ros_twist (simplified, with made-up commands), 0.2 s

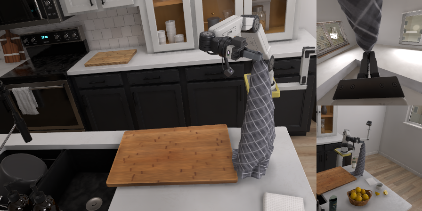R 672 -111 502, 54 82 -17, -84 55 0, 3. Camera 1486 -233 819, -84 -23 -49, -17 97 -16

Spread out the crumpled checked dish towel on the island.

twist: {linear: {x: 0.004, y: 0.018, z: 0.181}, angular: {x: 0.30, y: -0.21, z: 0.07}}
gripper: {position: 0.005}
